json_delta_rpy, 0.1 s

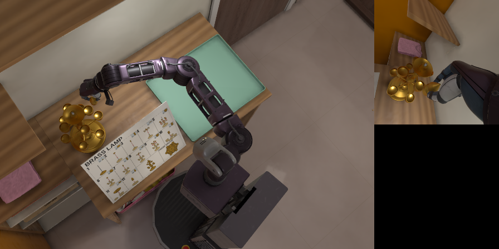R 586 47 359, -1 0 -100, 76 65 -1, 12, tips 13 21 105, 13 53 105, 6 38 52, -8 35 48, -18 34 44. Base. Camera 28 262 1688, 16 -27 -95, -75 -66 6

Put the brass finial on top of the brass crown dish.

{"arm": {"position": {"x": 8.1, "y": 19.8, "z": 2.7}, "grip": 0.00}}
